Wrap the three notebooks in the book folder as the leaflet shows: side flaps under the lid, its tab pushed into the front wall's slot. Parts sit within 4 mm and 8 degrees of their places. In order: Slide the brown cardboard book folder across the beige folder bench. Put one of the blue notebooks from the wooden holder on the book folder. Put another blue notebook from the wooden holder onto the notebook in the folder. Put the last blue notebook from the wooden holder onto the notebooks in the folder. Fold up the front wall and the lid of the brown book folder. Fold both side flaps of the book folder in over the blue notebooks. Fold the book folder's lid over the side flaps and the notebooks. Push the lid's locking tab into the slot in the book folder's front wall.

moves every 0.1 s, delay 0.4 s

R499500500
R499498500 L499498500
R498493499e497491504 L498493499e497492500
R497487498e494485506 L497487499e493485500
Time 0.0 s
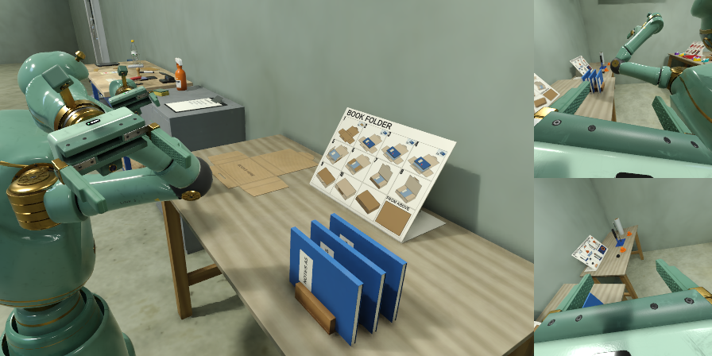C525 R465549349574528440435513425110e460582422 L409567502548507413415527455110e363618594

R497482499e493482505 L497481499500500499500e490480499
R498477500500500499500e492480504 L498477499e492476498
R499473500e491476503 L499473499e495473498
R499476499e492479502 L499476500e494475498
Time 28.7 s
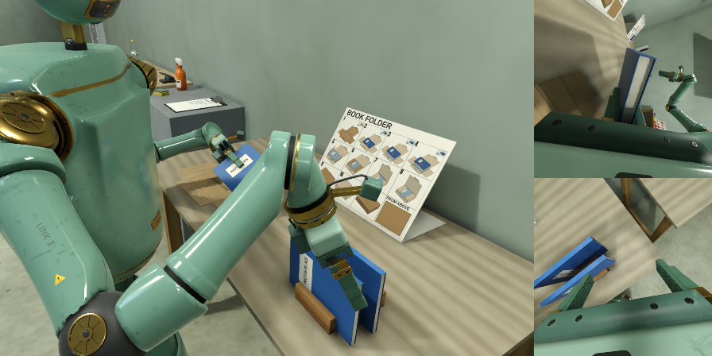C525 R531598361542591504511500401110e457582321 L481619519558524423472417453012e387610523

L468512543493496518500
L474510535494497514500
L481507526496497510500
L489503514498498506500
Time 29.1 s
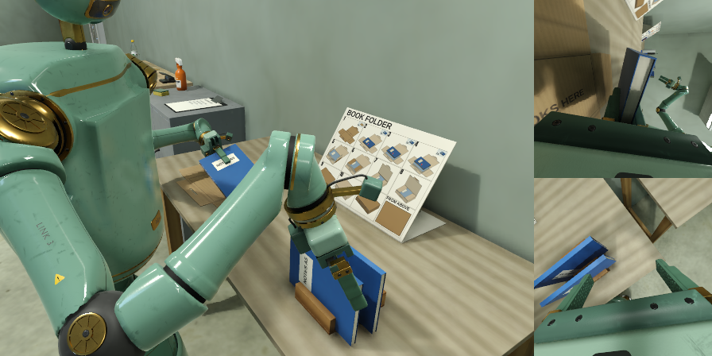C525 R531598361542591504511500401110e457582321 L466625540555532423500407462012e381602533

hold
hold
hold
hold
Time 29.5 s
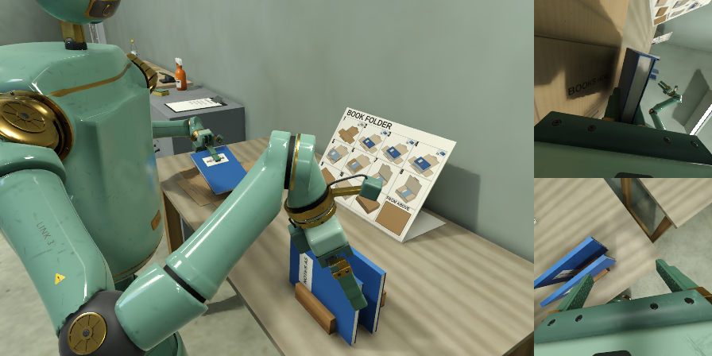C525 R531598361542591504511500401110e457582321 L456629554553536423519407470012e380593542

L498506497
L498512494500499500514
L498511495500499499504
L499505498500500500507
L500497501505501504500
L500491502511501508519e492495500
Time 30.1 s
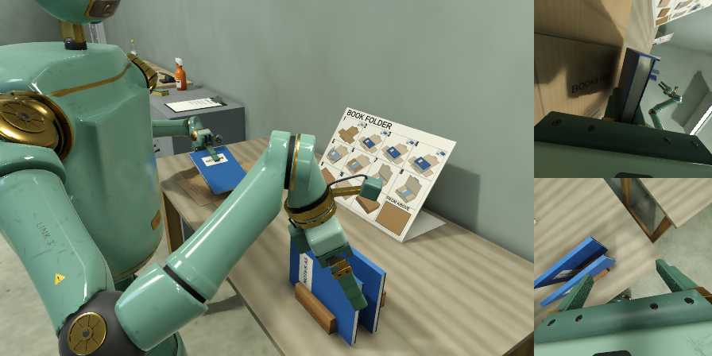C525 R531598361542591504511500401110e457582321 L455630554552536423520407470012e380592543

L497490503513501509500
L495493507513500508504
L492499512508500505500
L490503515503500502500
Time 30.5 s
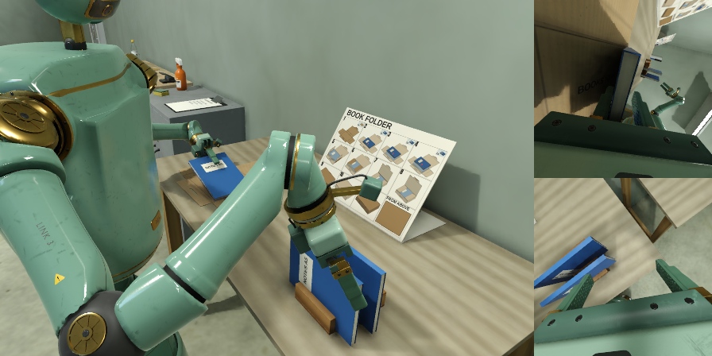C525 R531598361542591504511500401110e457582321 L455633552553537424521407469033e379593542

L489507516
L489509515
L489511514
L490512514
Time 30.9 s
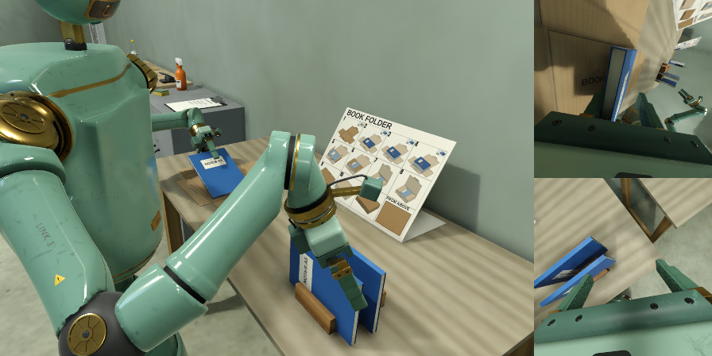C525 R531598361542591504511500401110e457582321 L453630555546557432532418453050e375590543

L491511514
L492510512
L492508510
L493505510
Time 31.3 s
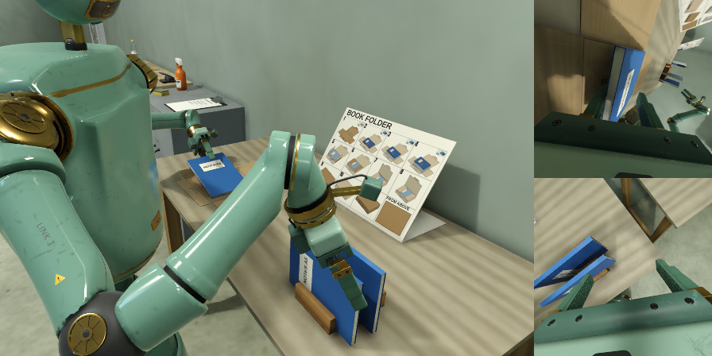C525 R531598361542591504511500401110e457582321 L448634562546557432532418452050e376587545

L492502511
L492500512
L495499508
hold
